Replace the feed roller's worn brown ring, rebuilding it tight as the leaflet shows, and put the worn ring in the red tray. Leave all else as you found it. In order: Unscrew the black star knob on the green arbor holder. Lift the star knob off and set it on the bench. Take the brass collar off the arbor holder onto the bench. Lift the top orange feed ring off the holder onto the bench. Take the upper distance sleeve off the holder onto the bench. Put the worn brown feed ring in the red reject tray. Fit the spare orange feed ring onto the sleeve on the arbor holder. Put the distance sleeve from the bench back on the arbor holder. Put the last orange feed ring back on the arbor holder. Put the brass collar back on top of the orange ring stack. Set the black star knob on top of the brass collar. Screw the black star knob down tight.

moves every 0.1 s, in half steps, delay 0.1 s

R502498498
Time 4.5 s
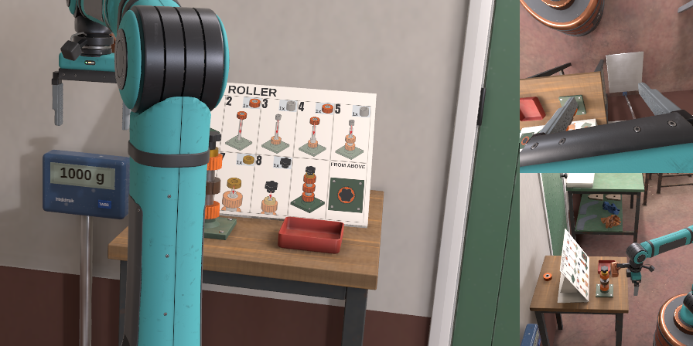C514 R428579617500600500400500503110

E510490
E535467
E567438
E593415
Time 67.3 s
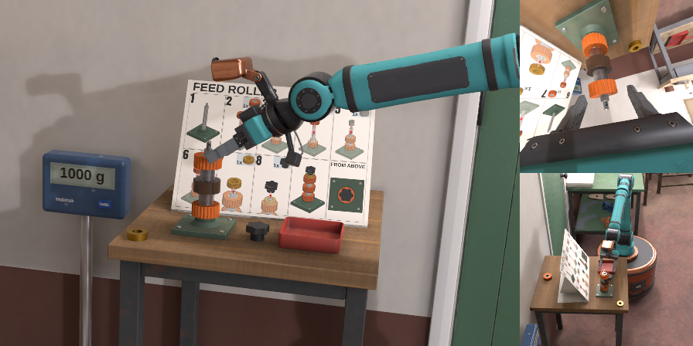C514 R482597649424559527467500406073

R468522518
hold
hold
hold
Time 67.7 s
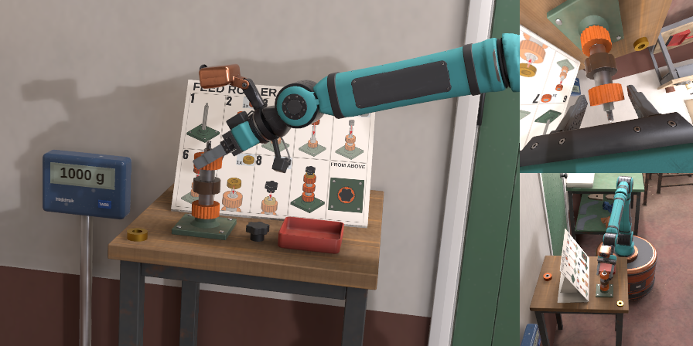C514 R476600652423558526467500405073

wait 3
R502498499
hold
hold
R502498499500500500460
R502498499500500500460
R502498499500500500460
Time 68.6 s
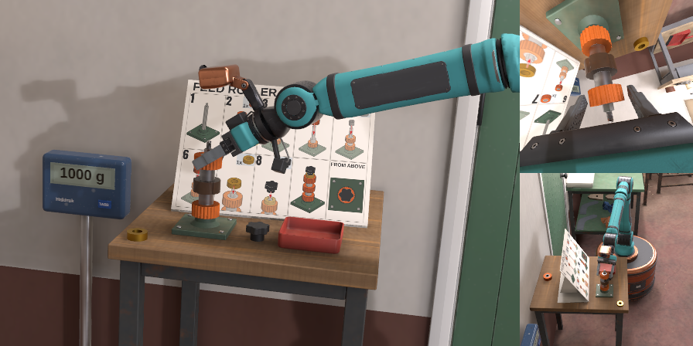C514 R476601652423558526467500405063

R502496499500500500460
R502482499500500500490
R502464499500500500490
R502442499500500500490
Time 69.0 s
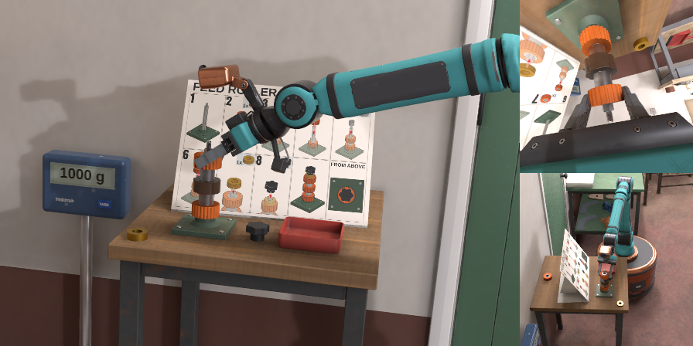C514 R476600652423558526467500405055

R504426499
R504416499
R504414494500502500500
R509426478500508500500
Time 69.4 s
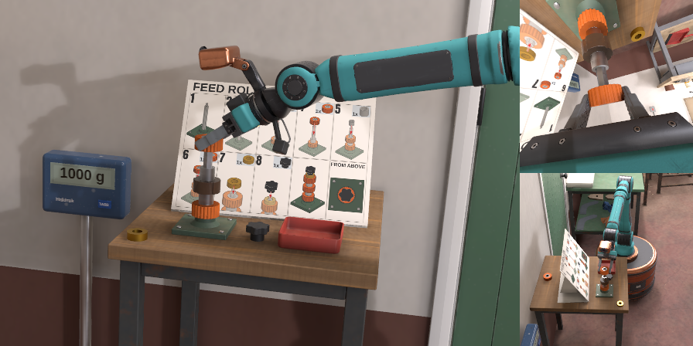C514 R476590652423558526467500405055

R515448459500516500500
R523484439501526502500
R529522429501534502500
R530558427501542502500
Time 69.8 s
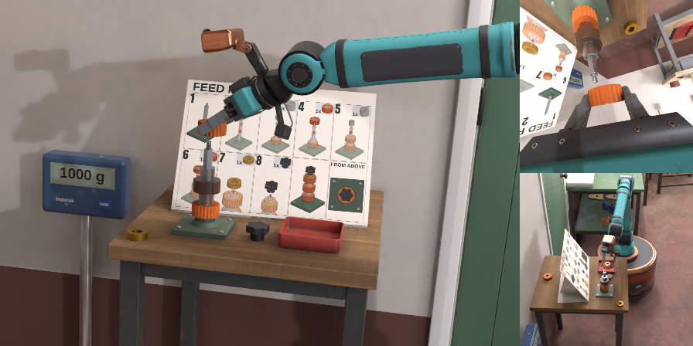C514 R478583646426559533459500409055

R531586430501546502500
R529606436500548500500
R528618443500550500500
R527626449500550500500
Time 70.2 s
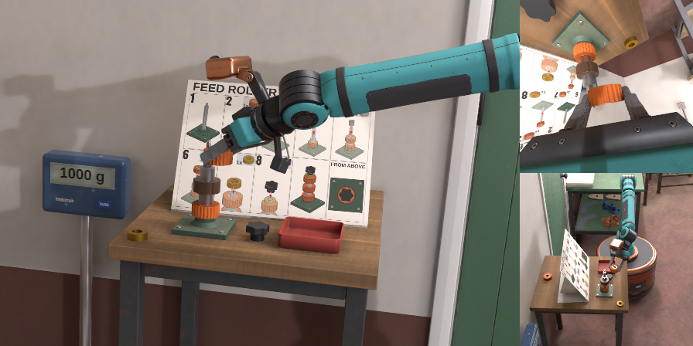C514 R483596636435558549439500421055

R527628454501548502500
R524624464501540501500
R520614472501532499500
R514592483
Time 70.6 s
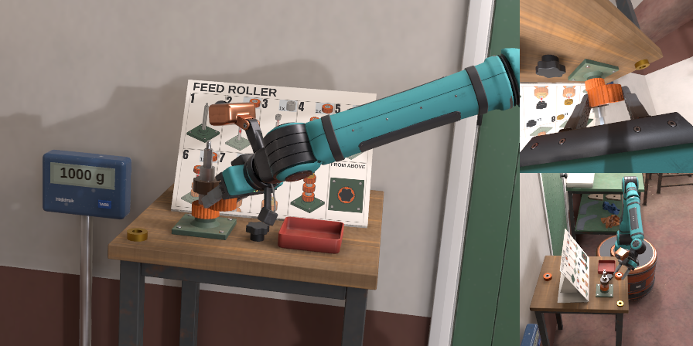C514 R486618628450558564421499439055

R509566492
R505538496500506500500
hold
hold
